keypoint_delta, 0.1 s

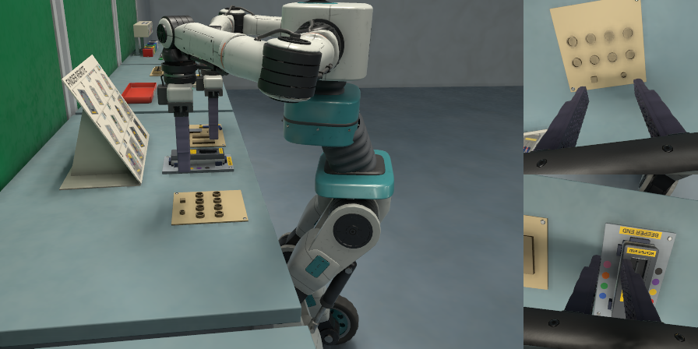R -130 373 1245, -1 100 0, 14 0 -99, 28. L -158 334 913, 0 100 0, 14 0 -99, 64. Base. Camera 1252, 1 37 93, 100 -2 0

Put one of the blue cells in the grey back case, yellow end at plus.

R491503549501501494500501508 L500500500 B500500500
